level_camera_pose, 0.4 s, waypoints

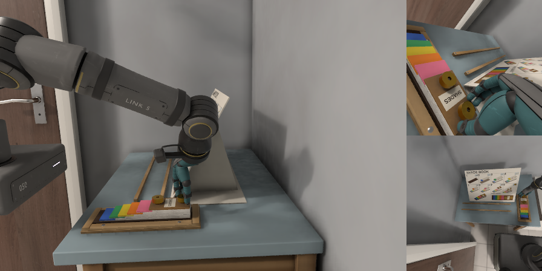R -51 266 636, 1 100 0, -31 0 95, 33, tips 11 15 104, 20 61 106, 6 61 105. Base. Camera 1101, -1 20 98, 100 3 0
R487566409501600500469500595033t500500500i500500500m500500500 B500500500

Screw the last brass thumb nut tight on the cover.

R487567409500600500465500594032t501501500i500501499
